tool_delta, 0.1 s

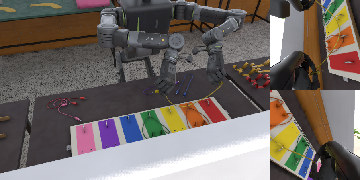R 92 598 685, -54 83 -9, 17 1 -98, 1, tips 17 34 107, 19 55 108, 7 45 63, -10 43 56, -22 42 51. L 375 593 729, 49 76 -42, 60 5 80, 1, tips 17 -35 106, 18 -56 109, 7 -45 63, -10 -43 56, -22 -42 51. Base. Camera 748, -1 65 76, 100 1 0

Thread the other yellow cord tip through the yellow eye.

R544524474496500496499t500506497i501494496r500500500l500500500 L463518528507484509499t500494497i501506497m500501500r500500500l501501500 B500500500
